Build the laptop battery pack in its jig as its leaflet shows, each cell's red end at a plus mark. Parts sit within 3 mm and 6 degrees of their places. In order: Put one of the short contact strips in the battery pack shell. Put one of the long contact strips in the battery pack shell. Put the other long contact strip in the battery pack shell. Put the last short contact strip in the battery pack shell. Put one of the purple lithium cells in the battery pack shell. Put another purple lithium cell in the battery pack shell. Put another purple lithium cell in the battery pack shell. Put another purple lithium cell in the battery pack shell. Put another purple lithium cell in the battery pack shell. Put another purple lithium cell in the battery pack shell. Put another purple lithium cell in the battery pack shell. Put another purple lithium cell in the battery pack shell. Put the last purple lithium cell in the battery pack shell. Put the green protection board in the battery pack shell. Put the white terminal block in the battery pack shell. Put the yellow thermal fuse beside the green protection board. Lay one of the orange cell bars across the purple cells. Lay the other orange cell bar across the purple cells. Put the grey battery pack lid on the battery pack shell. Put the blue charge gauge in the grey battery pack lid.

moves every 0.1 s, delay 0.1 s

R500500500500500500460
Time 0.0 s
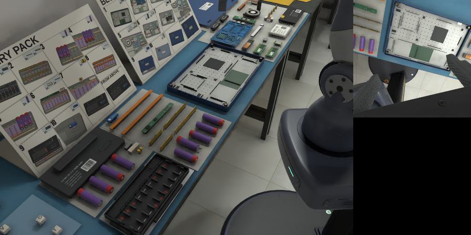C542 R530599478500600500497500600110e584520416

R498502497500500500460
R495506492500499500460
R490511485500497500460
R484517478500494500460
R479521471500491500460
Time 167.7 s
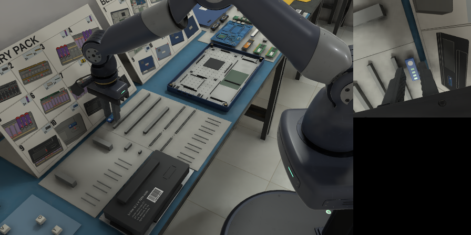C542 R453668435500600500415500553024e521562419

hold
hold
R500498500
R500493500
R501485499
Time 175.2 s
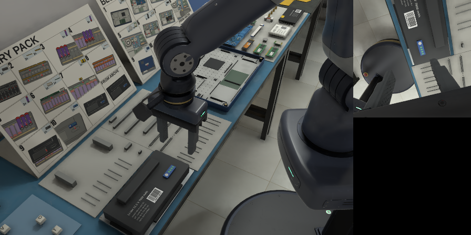C542 R501636377500600500415500552060e565525393

hold
hold
hold
hold
hold
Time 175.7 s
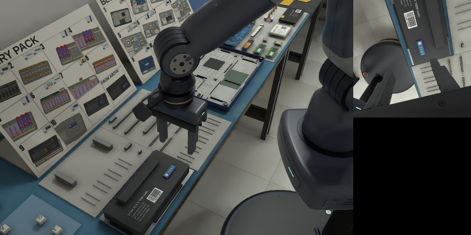C542 R500636377500600500415500552060e564525393

done
